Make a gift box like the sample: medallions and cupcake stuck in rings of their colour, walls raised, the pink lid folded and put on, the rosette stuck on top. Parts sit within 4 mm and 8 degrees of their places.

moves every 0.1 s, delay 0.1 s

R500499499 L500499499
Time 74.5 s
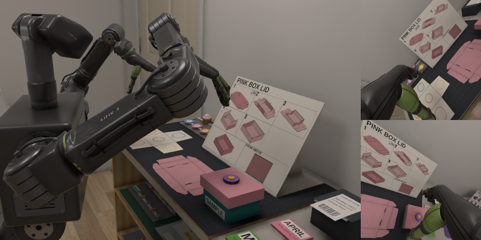C519 R516575494500600499599501516096t515488623i521606624m504606625r487607622l472604602e501545415 L470586574500600500401500484096t515512623i521394624m504394625r487393622l472396602e399591595

R500497499 L500497499
R500493499e500493501 L500492499e499494500
R499487499e500487501 L500486498e499487500
R500481498e500482501 L500481498e499482500
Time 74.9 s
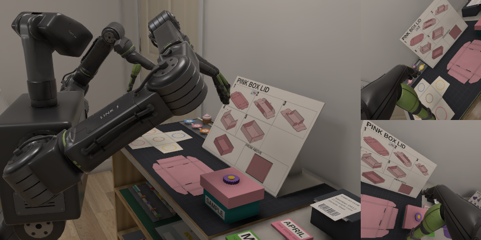C519 R516571494500600499599501516096t515488623i521606624m504606625r487607622l472604602e501542416 L470582574500600500401500484096t515512623i521394624m504394625r487393622l472396602e399587595

R500476498e499479502 L500476499e501480500
R500474499e498477502 L500473499e502478500
R499477499e499478502 L499477499e501480500
R499479499e500479501 L499480499e499481500
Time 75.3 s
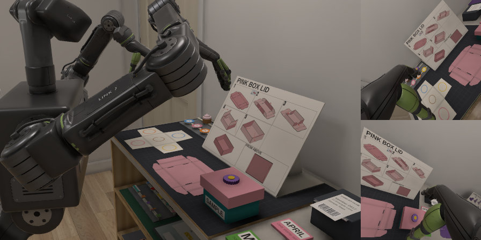C519 R516561494499600499599501516096t515488623i521606624m504606625r487607622l472604602e500533416 L470572574500600500401500484096t515512623i521394624m504394625r487393622l472396602e400578595

R500478499e500479501 L500477499e499479500
R500479499e500480501 L500478499e499480500
R500479498e500480501 L500479499e499481500
R499479499e500480501 L499480499e498481500
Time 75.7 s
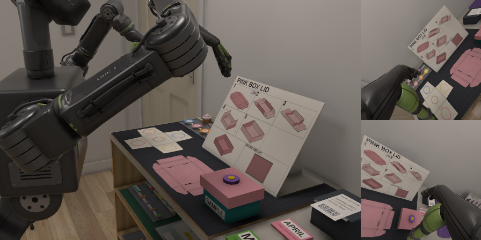C519 R516552494499600499599501516096t515488623i521606624m504606625r487607622l472604602e500524416 L470563574500600500401500484096t515512623i521394624m504394625r487393622l472396602e400569595

R499479499e500479501 L499479498e498481500
R499479499e500479501 L499478498e499480500
R500479498e500479501 L500478499e499480500
R500479498e500479501 L500479499e499480500
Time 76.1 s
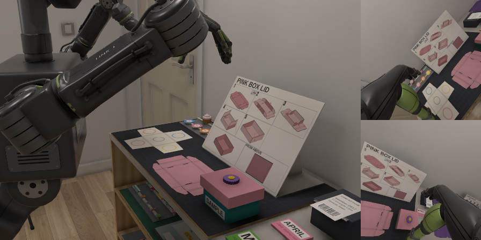C519 R516543494499600499599501516096t515488623i521606624m504606625r487607622l472604602e500515416 L470554574500600500401500484096t515512623i521394624m504394625r487393622l472396602e400560595

R499479499e500479501 L499478499e499480500
R499481499e501480501 L499480499e497481499
R499486499e502484501 L499486498e495485499
R499493498e501491501 L499493498e496493499
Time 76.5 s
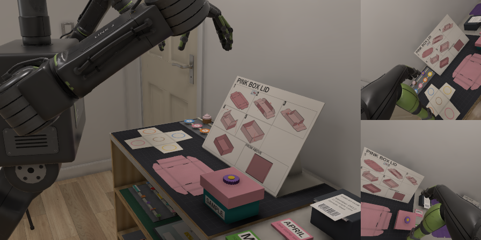C519 R516536494499600499599501516096t515488623i521606624m504606625r487607622l472604602e501506415 L470547574500600500401500484096t515512623i521394624m504394625r487393622l472396602e399552595

hold
hold
hold
hold
hold
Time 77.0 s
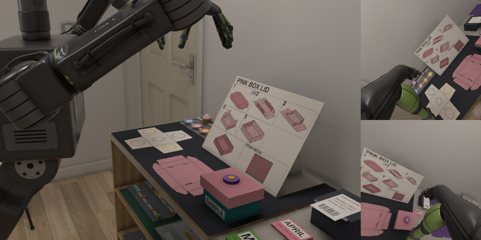C519 R516535494499600499599501516096t515488623i521606624m504606625r487607622l472604602e501506415 L470546574500600500401500484096t515512623i521394624m504394625r487393622l472396602e398551595

B499503501
B498509502
B496518504
B493527506
